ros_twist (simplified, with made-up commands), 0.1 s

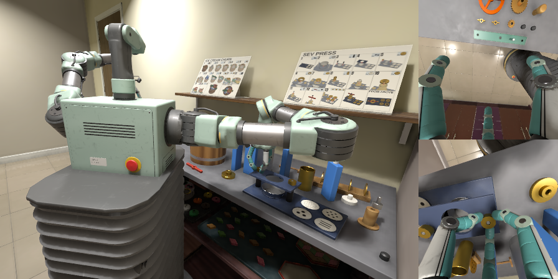R 183 -459 894, 0 0 -100, 99 15 0, 22, tips 0 -19 146, 18 5 146, -14 12 146. L 559 291 1095, 0 0 -100, 0 -100 0, 142, tips 0 82 147, 71 -41 147, -71 -41 147. Base. Camera -539 -323 1213, 95 10 -28, 11 -99 4

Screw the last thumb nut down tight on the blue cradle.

right_twist: {linear: {x: 0.000, y: 0.006, z: -0.004}, angular: {x: 0.01, y: 0.00, z: 0.32}}
right_gripper: {position: 0.007}
right_thumb: {thumb_x: 0.000, thumb_y: 0.000, thumb_z: 0.000}
right_index: {index_x: 0.000, index_y: 0.000, index_z: 0.000}
right_middle: {middle_x: 0.000, middle_y: 0.000, middle_z: 0.000}
left_twist: {linear: {x: 0.000, y: 0.000, z: 0.000}, angular: {x: 0.00, y: 0.00, z: 0.00}}
left_gripper: {position: 0.142}
left_thumb: {thumb_x: 0.000, thumb_y: 0.000, thumb_z: 0.000}
left_index: {index_x: 0.000, index_y: 0.000, index_z: 0.000}
left_middle: {middle_x: 0.000, middle_y: 0.000, middle_z: 0.000}
cmd_vel: {linear: {x: 0.000, y: 0.000}, angular: {z: 0.00}}
